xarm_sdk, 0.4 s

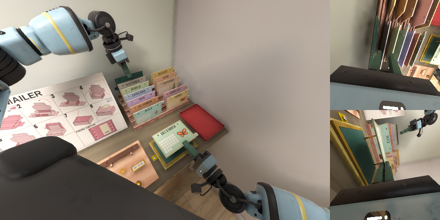R 427 27 80, 55 84 0, -1 1 100, 3. L 606 395 234, 17 -11 -98, -57 -82 -1, 22. Base. Head 22 47. Camera 200 30 514, 63 25 -73, 37 -93 0
right.set_servo_cartesian([427.1, 26.7, 79.8, 90.3, 0.7, 146.8])
right.set_gripper_position(20)
left.set_servo_cartesian([606.0, 394.8, 234.1, -179.7, -11.8, -34.6])
left.set_gripper_position(168)
base.move(0.0, 0.0, 0.0)
head.move(21.9, 47.0)

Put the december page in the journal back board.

right.set_servo_cartesian([427.0, 26.9, 79.2, 90.3, 0.7, 146.7])
right.set_gripper_position(3)
left.set_servo_cartesian([607.5, 399.6, 220.9, -178.2, -12.1, -34.6])
base.move(-0.1, -0.1, 0.0)
head.move(21.8, 47.0)
